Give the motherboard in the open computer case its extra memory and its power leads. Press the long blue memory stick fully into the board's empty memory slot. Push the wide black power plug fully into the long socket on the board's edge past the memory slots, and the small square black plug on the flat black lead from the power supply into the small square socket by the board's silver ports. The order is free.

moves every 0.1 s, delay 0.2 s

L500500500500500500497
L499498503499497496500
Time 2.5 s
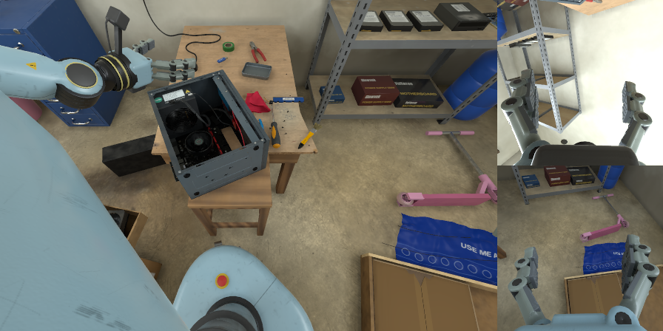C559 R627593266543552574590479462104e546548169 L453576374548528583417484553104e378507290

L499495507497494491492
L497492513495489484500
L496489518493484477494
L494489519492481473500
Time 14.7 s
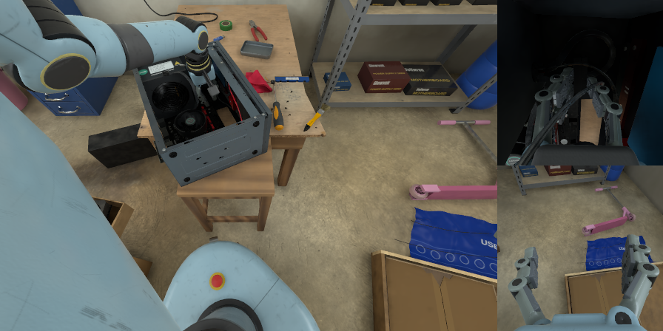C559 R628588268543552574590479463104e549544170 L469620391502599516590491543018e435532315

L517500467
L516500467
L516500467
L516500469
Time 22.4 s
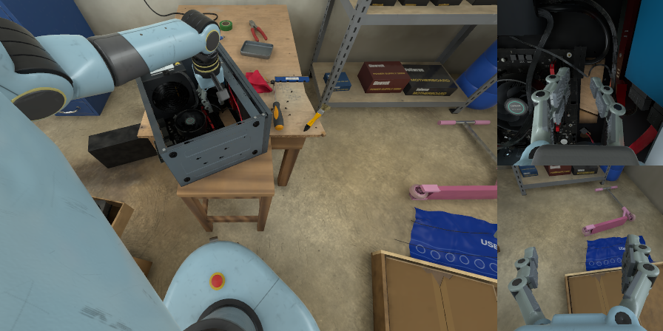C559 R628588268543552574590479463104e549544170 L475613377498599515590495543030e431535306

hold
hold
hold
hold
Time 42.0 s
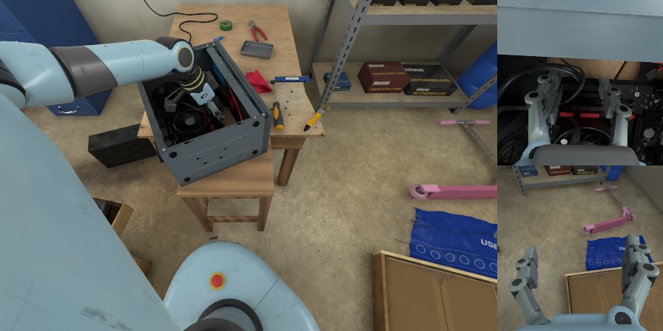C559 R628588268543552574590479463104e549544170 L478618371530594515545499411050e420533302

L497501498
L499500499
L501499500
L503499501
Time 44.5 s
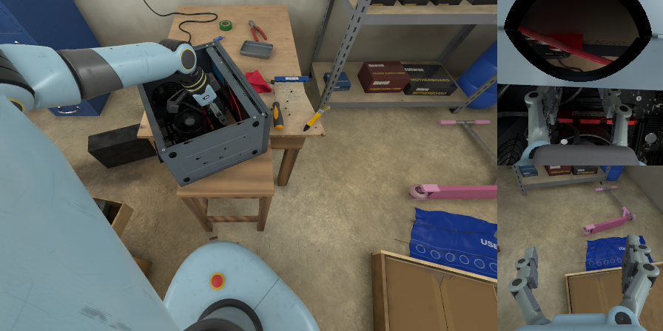C559 R628588268542552574590479463104e549544170 L479620371531594515545499411051e421534302

hold
L493500497
hold
R499499500 L494501497
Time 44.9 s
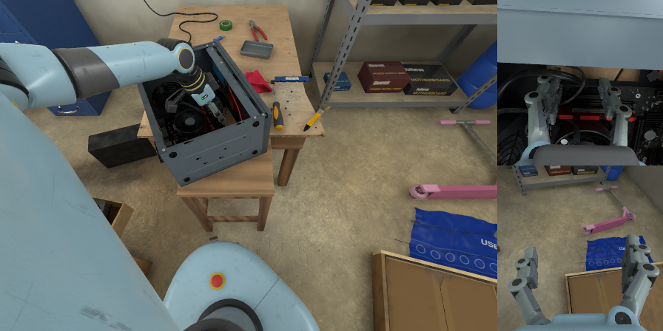C559 R628588268542552574590479463104e549544170 L479619371531594515545499411051e420533302

hold
hold
hold
L494501497498500503500
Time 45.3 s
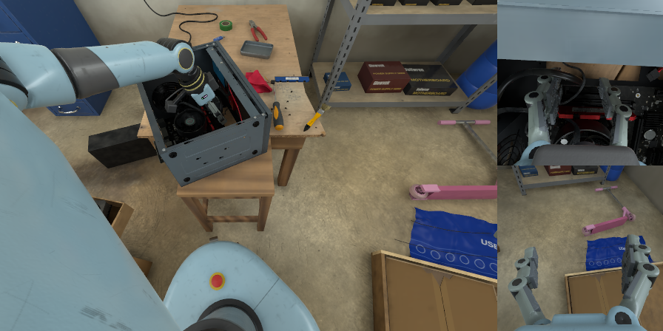C559 R628588268543552574590479463104e549544170 L479619371531594515545499411050e420533302

L494500497498500504500
L494500497497500505500
L494500497497500506500
L494500497497500506500
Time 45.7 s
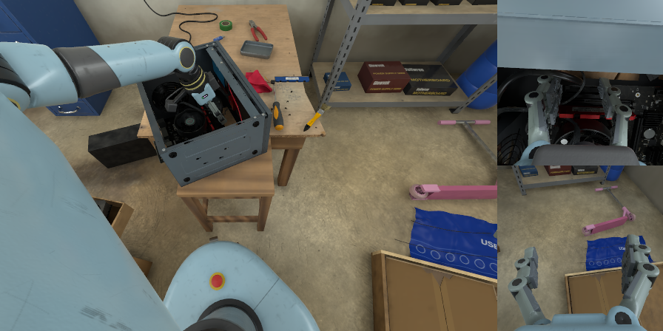C559 R628588268542552574590479463104e549544170 L478619371528595513545499411051e421533302

L494500497498500505500
L494501497498500505500
L494501497498500505500
L495501497497500505500
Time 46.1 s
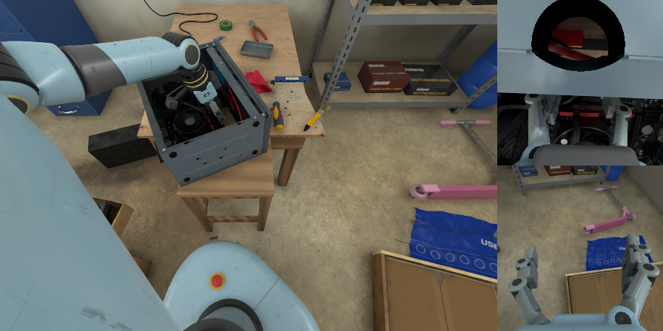C559 R628588268543552574590479463104e549544170 L478619371523597511545500411050e423534303

L495501498497500505500
L495501498497500505500
L495500497498500505500
L494500497498500505500
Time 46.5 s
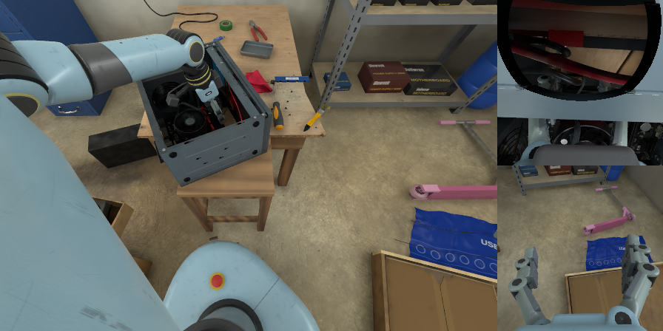C559 R628588268543552574590479463104e549544170 L478619371518598508545499411050e426534304

L495501498498500505500
L495501498498500504500
hold
hold
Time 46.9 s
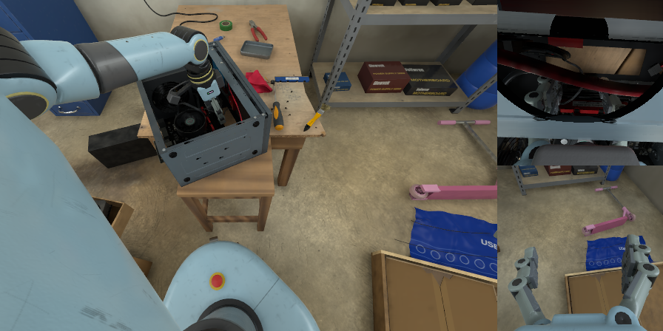C559 R628588268543552574590479463104e549544170 L478618370514599507546500411050e427535305

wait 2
L498500499
L500499500
L500497500
L500495499501500500500
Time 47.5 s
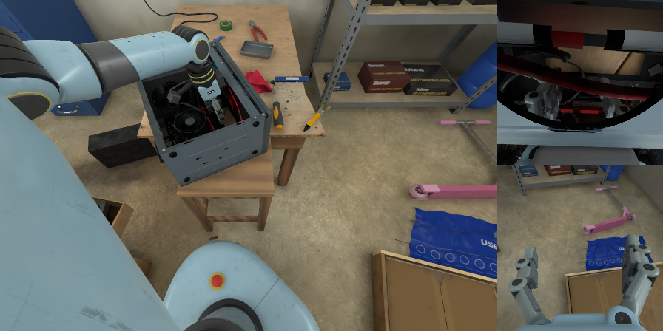C559 R628588268542552574590479463104e549544170 L478618371513599506545500411050e428535305

L498495497
L497497495502499499500
R500500500 L497499494
L497499494502500499500
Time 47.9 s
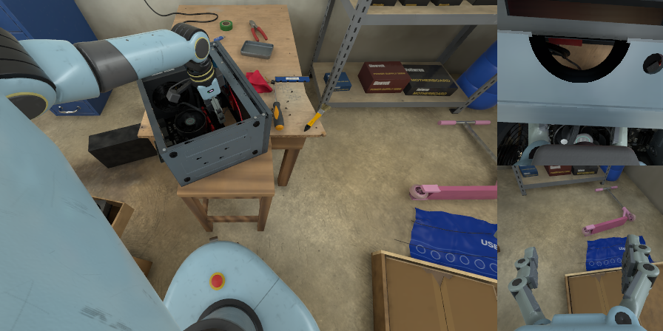C559 R628588268543552574590479463104e549544170 L477617370513599508546501411050e426535304

L497499496
L498500497501500499500
hold
hold
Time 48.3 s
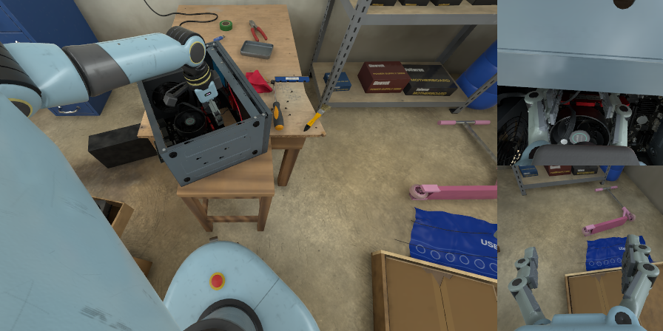C559 R628588268543552574590479463104e549544170 L476617368515598510546502411050e423534302

hold
L499499499499500502500
R500500499 L499499498498500503500
L499500498498500503500
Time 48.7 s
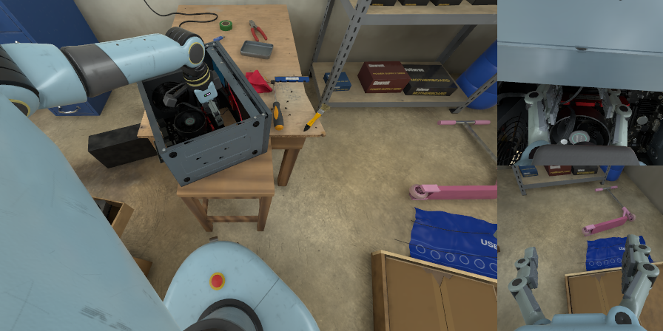C559 R628588268543552574590479463104e549544170 L476617368514599510546502411050e423534302

L499500499498500503500
hold
hold
R500499500
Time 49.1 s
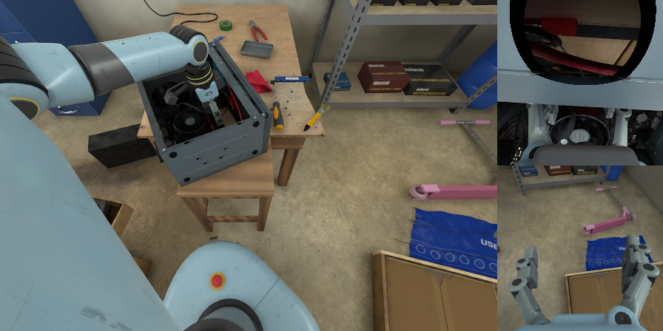C559 R628588268543552574590479463104e549544170 L476617368511599507546502411050e426535303

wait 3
L500500498
L500501498
L500503498
L499504498
L499504498
L499505498
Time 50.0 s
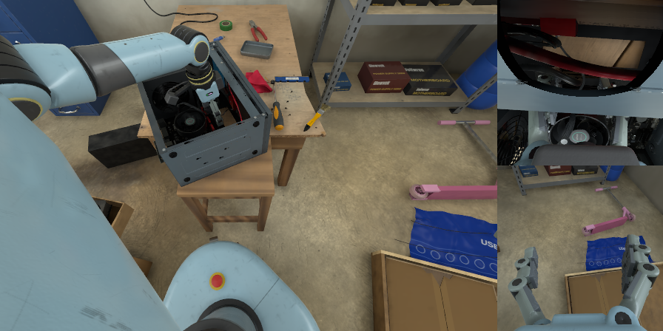C559 R628588268543552574590479463104e549544170 L476618368510599508546502411050e426535303

L500499499
hold
hold
hold
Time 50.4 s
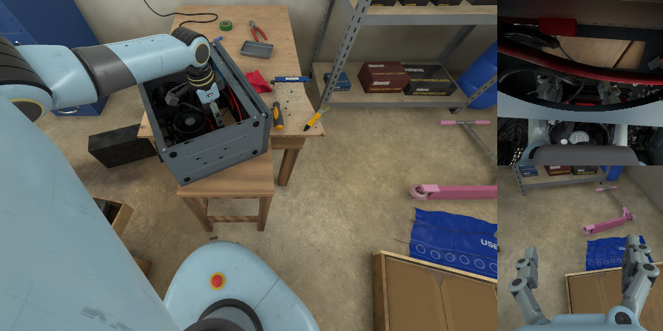C559 R628588268543552574590479463104e549544170 L476618368510599508546502411050e426535303

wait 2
L499500498
L499501498
L499503498
L499504498
L498505498
L498507498
L498507498
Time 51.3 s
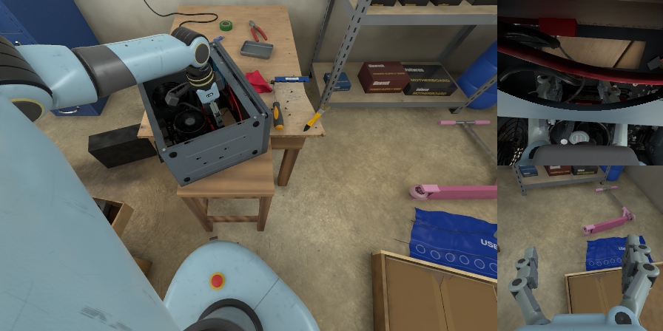C559 R628588268543552574590479463104e549544170 L476618368510599508546502411050e426535303

L500500500500500500500
L499500499
hold
hold
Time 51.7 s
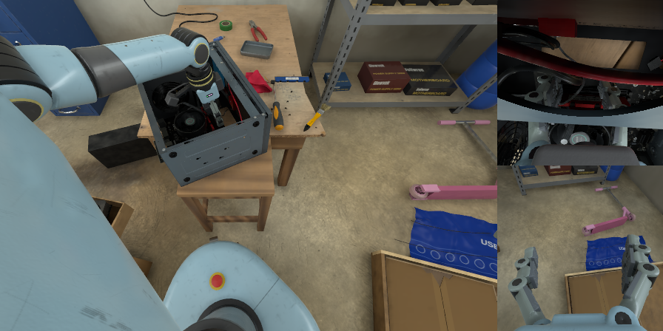C559 R628588268542552574590479463104e549544170 L476618368511599508546502411050e426535302

L499500499499500501500
hold
L499500499499500500508
L498500498499499501500
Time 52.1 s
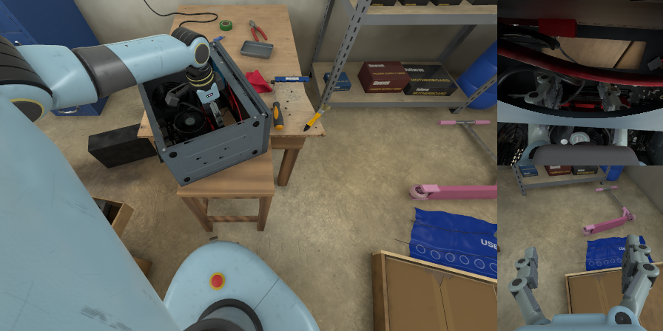C559 R628588268543552574590479463104e549544170 L476618368510599508546502411050e427535303

hold
L497500497498499502500
L497501497497499503500
L497501497497499505500
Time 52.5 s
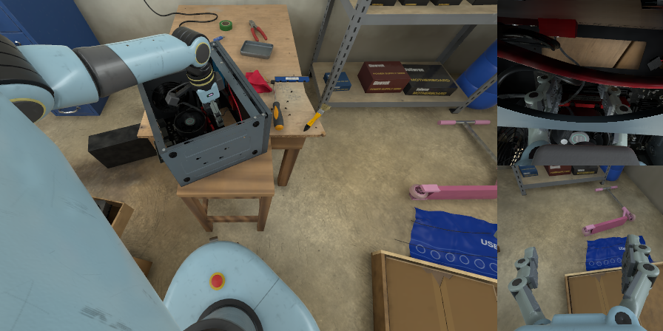C559 R628588268543552574590479463104e549544170 L476618368509599507546502411051e427535303

L497501497497500505500
L496502497497500505507
L496503497497499505500
hold
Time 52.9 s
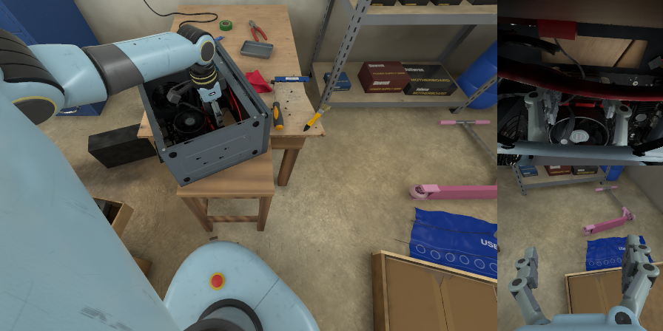C559 R628588268542552574590479463104e549544170 L476618368504600504546502411051e430536304

L497504497
hold
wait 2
L497504498499501501500
L497504499499502501500
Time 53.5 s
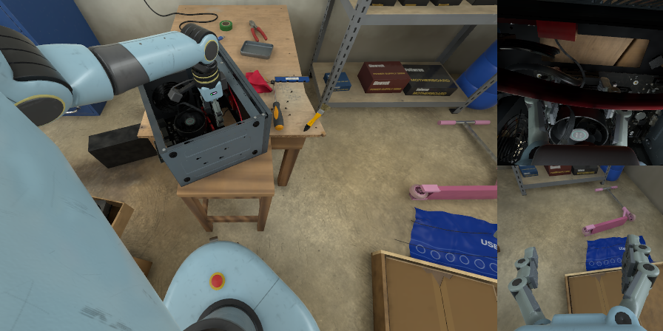C559 R628588268542552574590479463104e549544170 L476618368502600503546502411051e431536304

L497504499499504501500
L497504499500506501500
L497503500500507500500
L498503500500507500500
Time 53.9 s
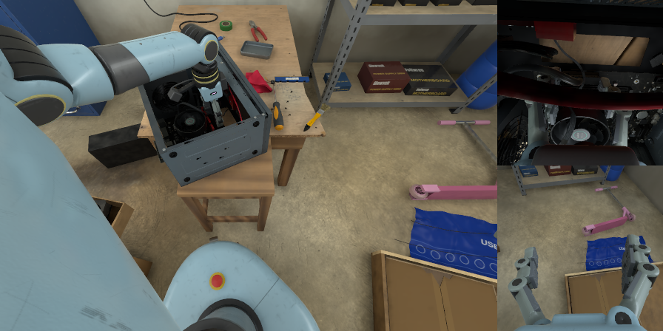C559 R628588268543552574590479463104e549544170 L476618368502600503541502409051e431536304

L498503500500507500500
L498503500500507500500
L498503500500507500506
L499502500500506500500
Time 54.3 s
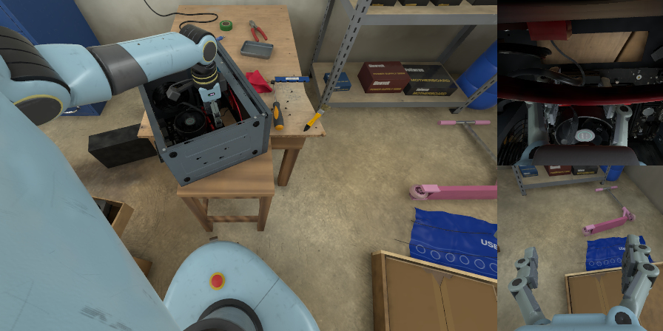C559 R628588268543552574590479463104e549544170 L476619368504600503535502406052e431536304

L499502500500504500500
hold
hold
L499501499500501501492
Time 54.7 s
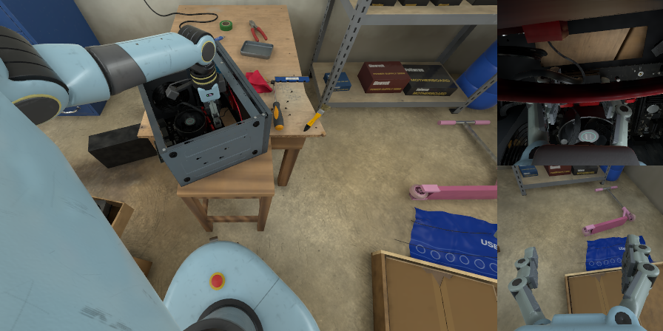C559 R628588268543552574590479463104e549544170 L476619368504600503530502405051e430536304

L498500499501501500500
L498500498
L497499498
L497500498500500500500
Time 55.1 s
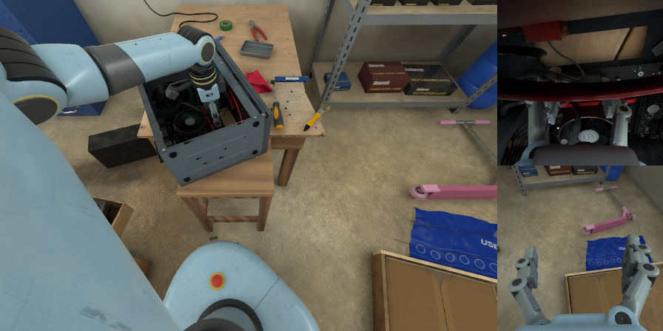C559 R628588268543552574590479463104e549544170 L476619368505600504530502405051e429536304

L496500497
hold
L495501497
hold
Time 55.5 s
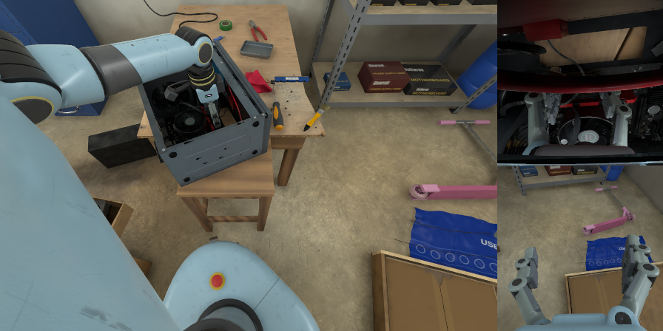C559 R628588268542552574590479463104e549544170 L475619368506600505530503405051e428536303

hold
hold
L500499500500500500500
hold
hold
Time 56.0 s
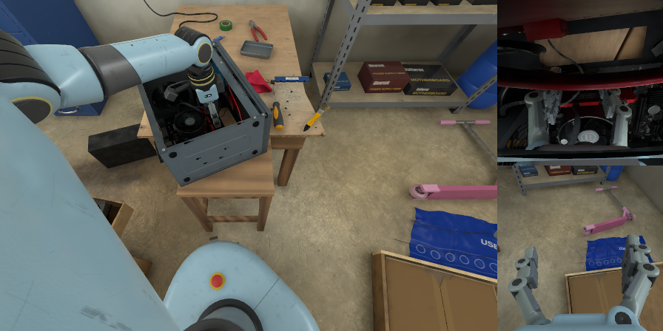C559 R628588268542552574590479463104e549544170 L475619368507600505531503405051e428536303

hold
L500499500500500500500
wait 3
L500499500500500500507
hold
hold
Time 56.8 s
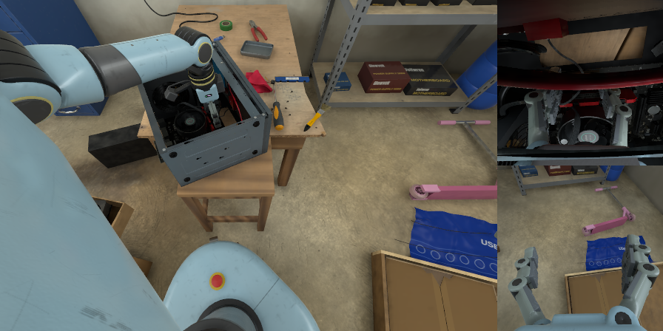C559 R628588268543552574590479463104e549544170 L476619368507600505531503405051e428536303

hold
hold
hold
hold
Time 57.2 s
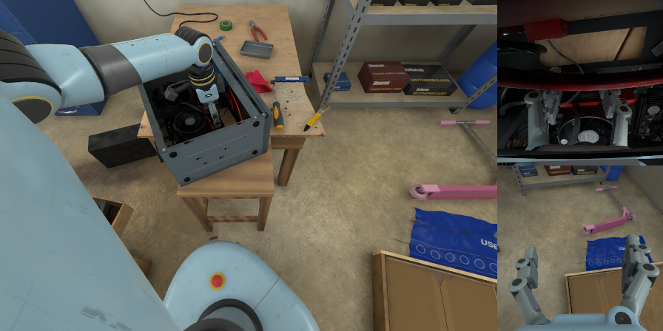C559 R628588268543552574590479463104e549544170 L476619368507600505531503405051e428536303

hold
L497500498500501501500
L494501496
L493501495
L492502495499500502500
L493502496498500502500
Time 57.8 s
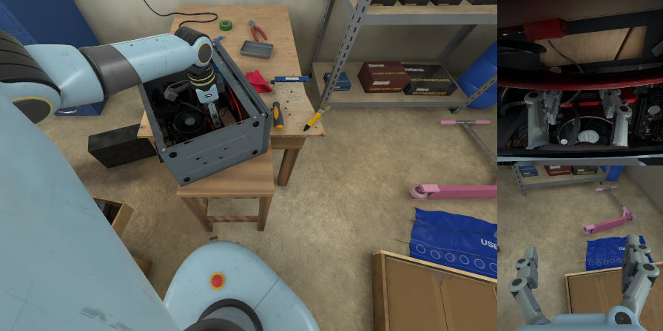C559 R628588268543552574590479463104e549544170 L475619368507600506530504405051e427535303

hold
L494502496
hold
hold
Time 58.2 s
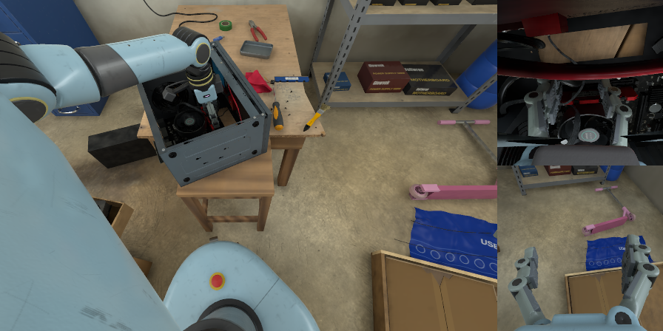C559 R628588268542552574590479463104e549544170 L474619367507600506530503405051e427535303

L495502496
L496503497498500502500
L496504497498500503500
L496505497498500503500
L496506497498500503500
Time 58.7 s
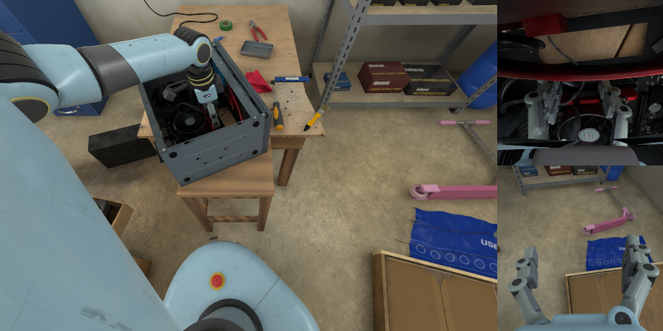C559 R628588268542552574590479463104e549544170 L475619368505600505530503405051e428536303

L496507497
L496508497
L496508497
hold
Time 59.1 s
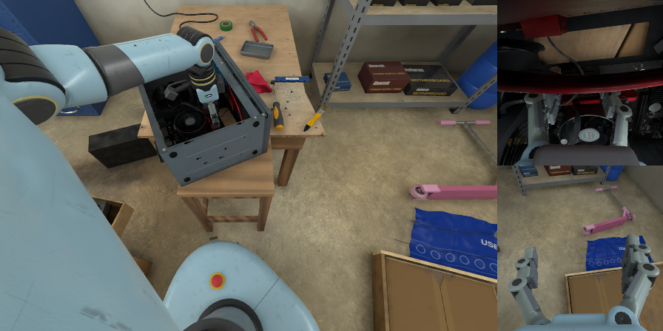C559 R628588268543552574590479463104e549544170 L475619368504600504530503405051e429536304

hold
hold
L496505496
L496504496
L496503496
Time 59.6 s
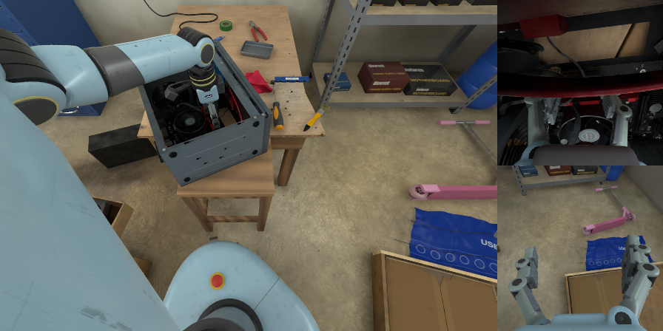C558 R628588268543552574590479463104e549544170 L475619368503600504530503405051e430536304

L496502495
hold
hold
L496501496
